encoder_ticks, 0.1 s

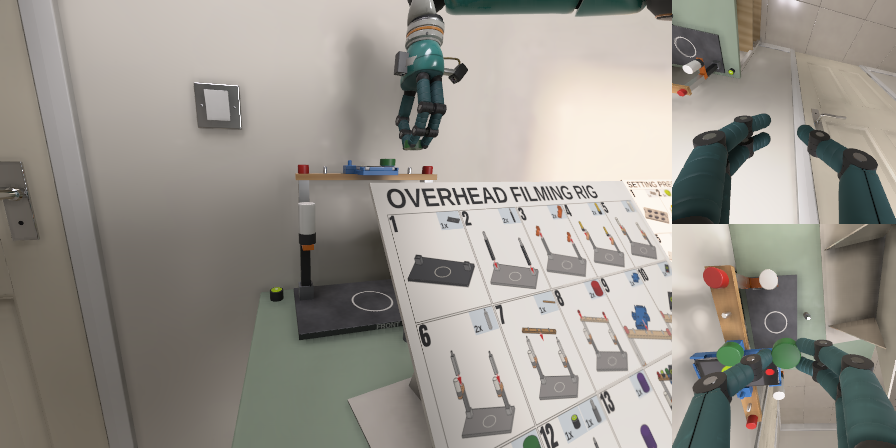R joints 100 110 -66 96 -69 102 47, 391 -490 337, 4 4 -100, -84 55 -2, 23, tips 0 -20 145, 12 20 146, -12 19 146. L joints 149 -11 96 49 103 108 64, 576 -2 532, 38 -18 -91, 42 91 0, 28, tips 0 23 145, 12 -22 147, -12 -22 147. Torso joints 451. Base. Head -46 11. Camera 170 -67 269, 69 -70 -18, -72 -70 0
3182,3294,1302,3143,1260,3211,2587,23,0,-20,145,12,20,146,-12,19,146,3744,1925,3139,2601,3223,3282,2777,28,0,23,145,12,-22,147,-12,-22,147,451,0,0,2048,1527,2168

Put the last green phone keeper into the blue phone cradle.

3200,3193,1332,3078,1204,3226,2622,8,0,-9,141,12,11,143,-12,11,144,3745,1925,3139,2602,3223,3283,2776,28,0,23,145,12,-22,147,-12,-22,147,451,0,0,2048,1528,2169
